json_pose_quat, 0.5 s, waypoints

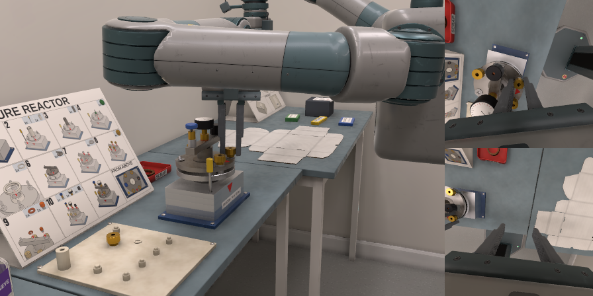R 473 -133 268, 0 0 -100, 0 -100 0, 70. L 437 128 137, 2 1 -100, -92 -39 -2, 24. Base. Camera 42 1028 414, 40 -88 -27, -91 -41 -2
{"right": {"position": [0.473, -0.133, 0.268], "rotation": [0.001, 1.000, 0.001, 0.001], "gripper": 0.070}, "left": {"position": [0.437, 0.128, 0.137], "rotation": [0.012, -0.832, 0.554, -0.005], "gripper": 0.024}, "base": [0.000, 0.000, 0.000]}

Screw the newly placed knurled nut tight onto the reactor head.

{"right": {"rotation": [0.001, 1.000, 0.000, 0.001]}, "left": {"position": [0.437, 0.128, 0.138], "rotation": [0.016, -0.830, 0.557, -0.008]}}
